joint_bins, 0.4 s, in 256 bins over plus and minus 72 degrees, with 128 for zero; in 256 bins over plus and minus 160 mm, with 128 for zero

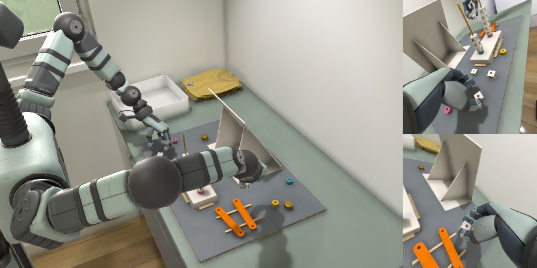R joints 129 35 33 94 13 -18 -38, 576 -154 880, -12 28 -95, 91 41 0, 16, tips 13 24 104, 20 52 105, 5 53 105, -8 35 48. L joints 142 27 -10 122 -26 -9 -50, 430 198 814, -18 -25 -95, -82 58 0, 33, tips 12 -16 104, 20 -62 105, 5 -62 106, -9 -34 55. Torso joints 612. Base. Camera 186 -862 1629, 29 76 -58, 91 -40 -7

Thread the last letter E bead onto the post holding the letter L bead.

143 115 140 150 145 147 166 3 128 132 127 128 127 128 128 127 127 128 128 130 128 128 128 128 128 128 128 107 128 128 128 128 128 128 128 128 128 128 128 128 128 128 128 128
